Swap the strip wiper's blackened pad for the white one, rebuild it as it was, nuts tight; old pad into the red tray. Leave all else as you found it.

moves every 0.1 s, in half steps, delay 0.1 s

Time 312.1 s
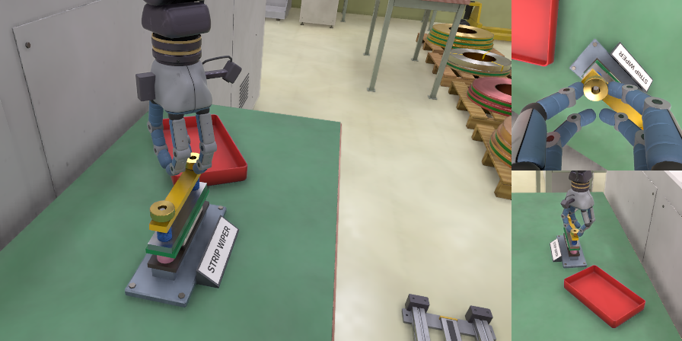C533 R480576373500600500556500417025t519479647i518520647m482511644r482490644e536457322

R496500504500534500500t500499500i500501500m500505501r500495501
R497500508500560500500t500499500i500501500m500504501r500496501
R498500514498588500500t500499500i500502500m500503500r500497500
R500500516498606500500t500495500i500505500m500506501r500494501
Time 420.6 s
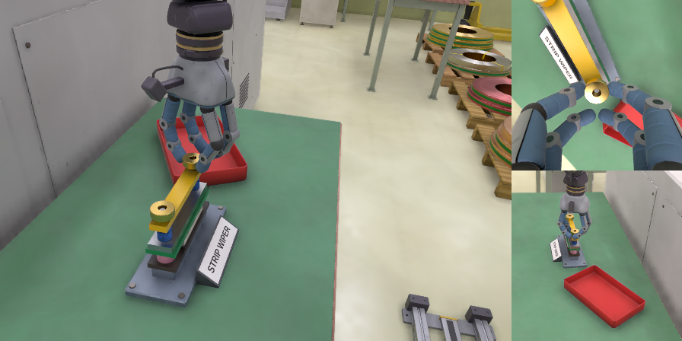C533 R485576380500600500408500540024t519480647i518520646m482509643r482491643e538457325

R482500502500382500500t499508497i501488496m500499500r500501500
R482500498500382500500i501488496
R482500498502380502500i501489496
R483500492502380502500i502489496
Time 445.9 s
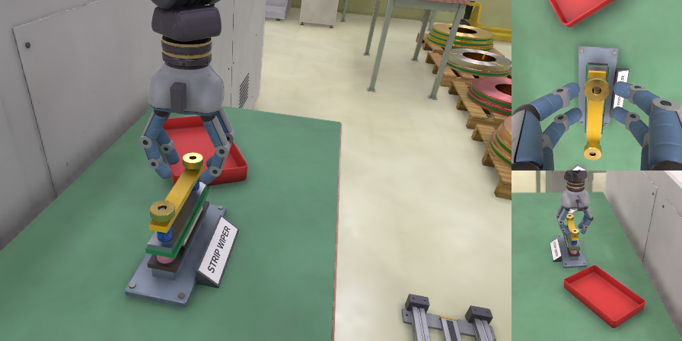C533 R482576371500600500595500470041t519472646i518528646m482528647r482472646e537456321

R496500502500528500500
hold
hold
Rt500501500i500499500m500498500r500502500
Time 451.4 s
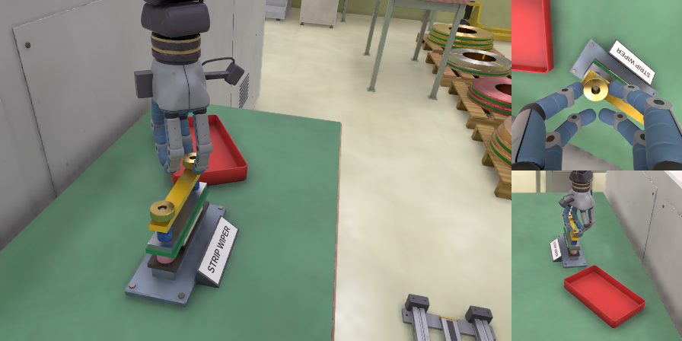C533 R479576374500600500542500409028t519477647i518522647m482510643r482491643e536457323

R500500516500612500500t500493500i500506500m500511502r500489502
R502500518498614500500i500506500m500514503r500485503
R506500517498616500500t500497500m500513503r500486503
R510502515498616498500
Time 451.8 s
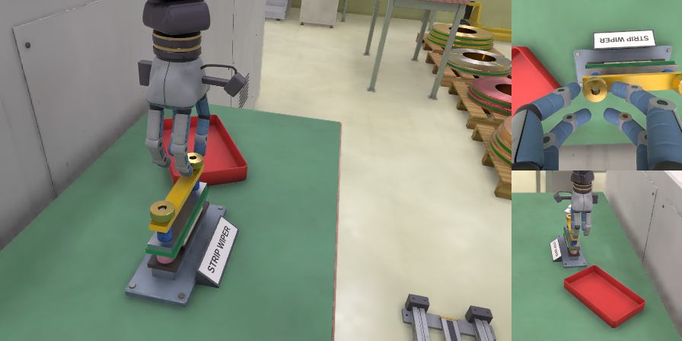C533 R479576378499600500461500408040t519471647i518527647m482521646r482479645e535458325

R512500513498616498500m500505501r500495501
R513500511500614500500m500503500
R515500506500614500500
R518500502500614500500
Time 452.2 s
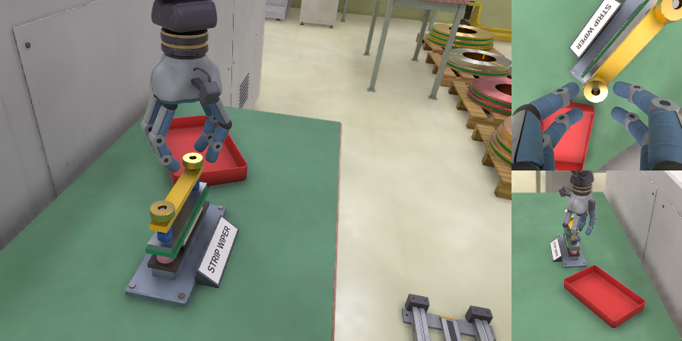C533 R482576380500600500406500465041t519471647i518528647m482527647r482473647e537458326

R518500500498616500500
R518500498498616500500
R515502494498616500500
R513500490500608498500
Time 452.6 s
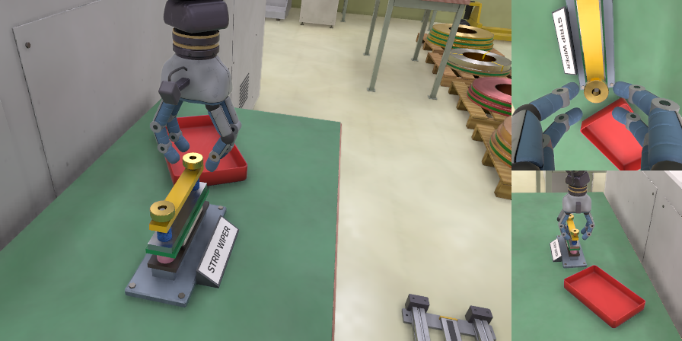C533 R485576380500600500410500544041t519471647i518528647m482528647r482473647e539457325

R507500493500570500500
R504500498500528500500
R502500500
hold
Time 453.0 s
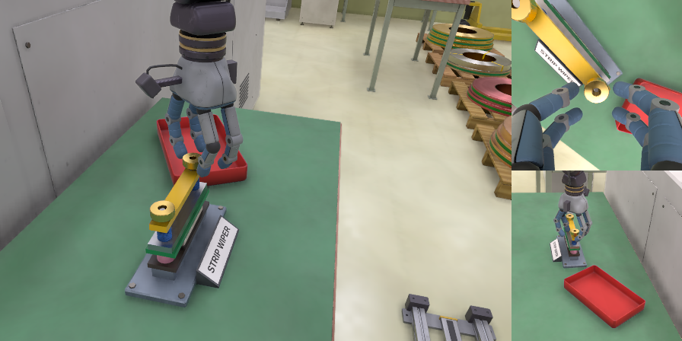C533 R487576379500600500435500576041t519471647i518528647m482528647r482473647e539456324

Rt500503500i500498500m500498500r500502500
Rt500506500i500495500m500495500r500505500
hold
Rt500506500i500495500m500495500r500505500
Rt500506500i500495500m500495500r500505500
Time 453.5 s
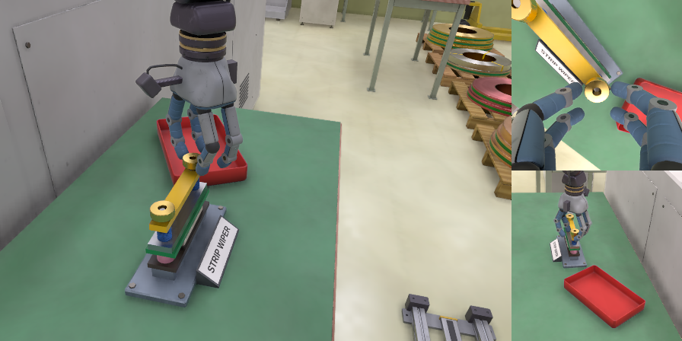C533 R487576379500600500435500576031t519477647i518524647m482524647r482477647e539456324

Ri500495500m500495500r500505500
Rt500503499i500496499m500497499r500503499
Rt500507497i500490497m500492497r500508497
Rt500511496i500484494m500487495r500513495
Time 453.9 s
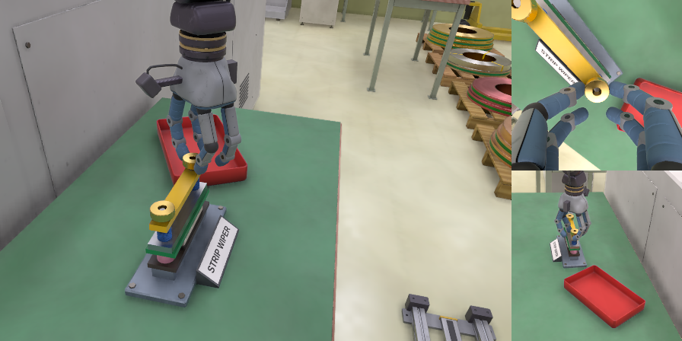C533 R487576379500600500435500576026t519480647i518522647m482519646r482482646e539456324

R498500502500490500500t500511495i500484494m500488495r500513495
R496500502500478500500t500513495i500482493m500490496r500511496
R495500505500458500500i500482494m500495499r500505498
R493498505500440500500t499512496i500483495m500498500r500502500
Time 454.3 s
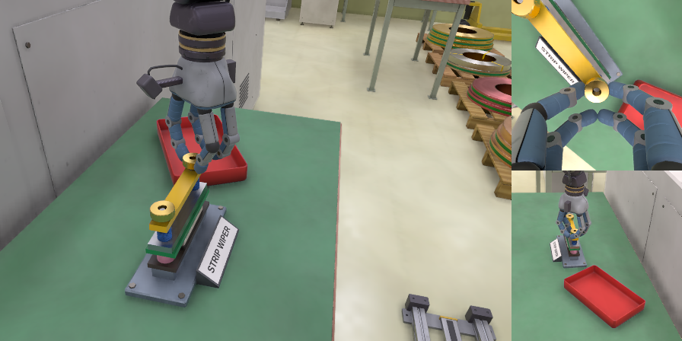C533 R486576379500600500430500571024t519481646i518521646m482508641r482494642e539456325

R489498507502420500500i500484495
R487498508502406502500t499511497i500485495m500499500r500501500
R487498506502398502500t499510497i500488496m500501501r500499501
R484500504500396500500t499508497i500490497m500503501r500497501
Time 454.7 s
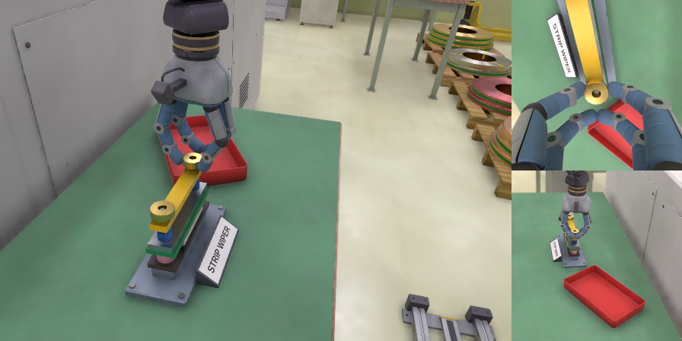C533 R484576380500600500402500519023t519480647i518520646m482508642r482493642e538457325

R484500502502396500500t499506498i500493498m500505502r500495502
R484500500502396500500t499505498i500495498m500506502r500494502
R485498494502396500500i501496499m500506502r500494502
R485500492500396500500t499507498i501494498m500502500r500498500
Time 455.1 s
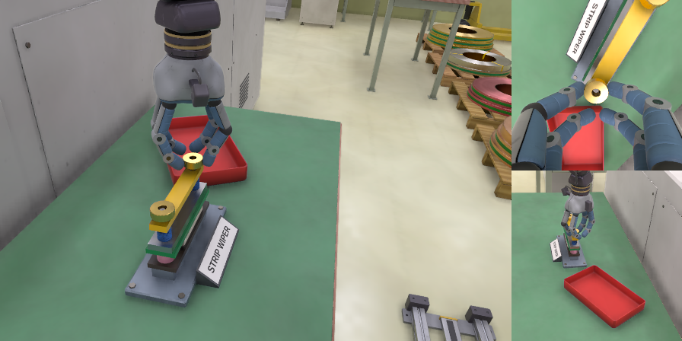C533 R481576379500600500414500449025t519479647i518520646m482512644r482489644e536458325

R489500489500398500500t499510497i501490497m500497499r500503499
R490500487500398502500t499513496i501486495m500492497r500508497
R492498487500398502500t499514496i501485495m500491497r500509497
R496500484500396500500t499513496i501486495m500494498r500506498
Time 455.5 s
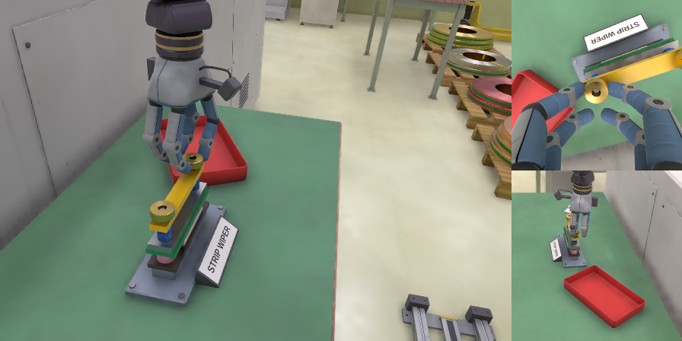C533 R479576378500600500460500408024t519480647i518520646m482511644r482490644e535458325

R500500482502396500500t499511496i501488496m500500501r500500499
R498500484502400502500t499508497i501491497m500504501r500496501
R502500486500414500500t499506498i501494499m500507503r500493503
R505500489500432500500t499506498i501495499m500507502r500493503
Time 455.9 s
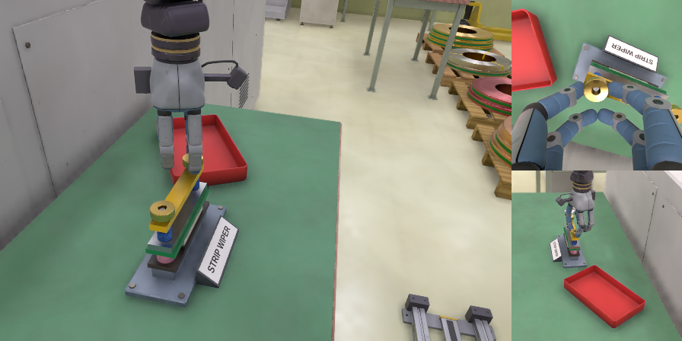C533 R479576374500600500537500407025t519480647i518521646m482509643r482492643e536457323

R501500492500460500500i501495499
Ri501495498
Rt500507498i501494499m500499500r500501500
Rt500509497i501491498m500497499r500503499
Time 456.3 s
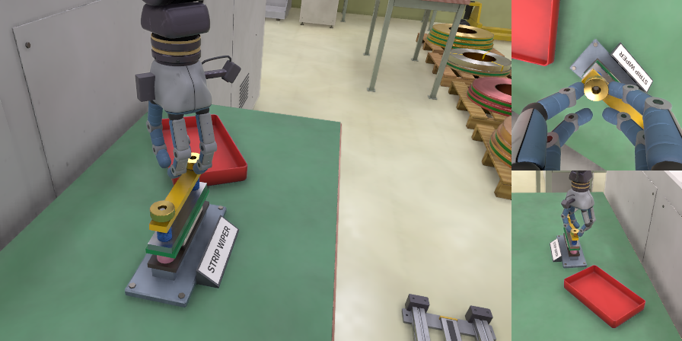C533 R479576373500600500558500419025t519480647i518521647m482515645r482487645e536457322

Rt500507498i501493498
R500500500500508500500t500502499i500498499m500500499r500500499
R500500502500516500500t500499500i500501500m500502501r500498501
R498500504500528500500m500504501r500497501
R497500506500544500500t500499500i500501500r500497501
